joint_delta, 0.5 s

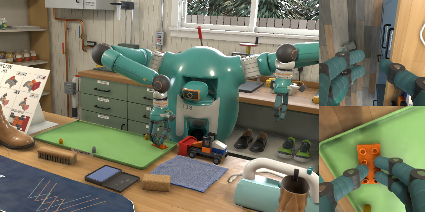R joints 101 58 -92 114 96 -72 112, 405 -133 30, -1 0 -100, 79 -61 -1, 7, tips 0 -13 146, 12 11 147, -12 11 147. L joints 106 89 -83 113 -71 89 25, 401 314 172, 0 0 -100, 94 -35 0, 18, tips 0 18 146, 12 -18 147, -12 -16 147. Torso joints 479. Base. Camera 1728 71 541, -95 -15 -26, -17 99 4

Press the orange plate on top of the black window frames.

R564502553474585427486493t500512495i500491496m500490496 L499500500499500500499501t500500500i500500500m500500499
